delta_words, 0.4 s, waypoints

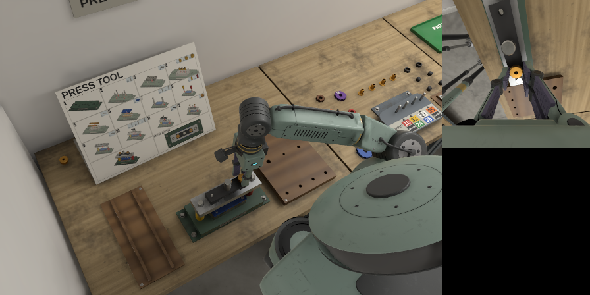R 118 927 557, 0 100 0, -31 0 95, 26. Base. Camera 1931, 5 82 57, 100 -6 0

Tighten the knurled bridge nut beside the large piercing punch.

R right 0 ccw 7 open 12 B500500500
